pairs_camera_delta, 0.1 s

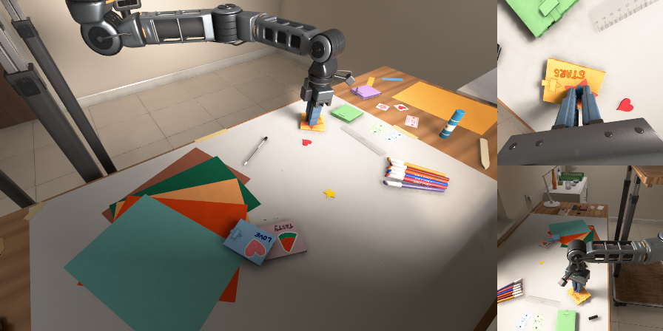R 202 -149 775, 1 71 71, 24 68 -69, 12. Camera 468, -2 -71 -71

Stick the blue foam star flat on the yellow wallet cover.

position x=+0 y=+1 z=+2 rotation rx=+0.0 ry=+0.1 rz=-0.1
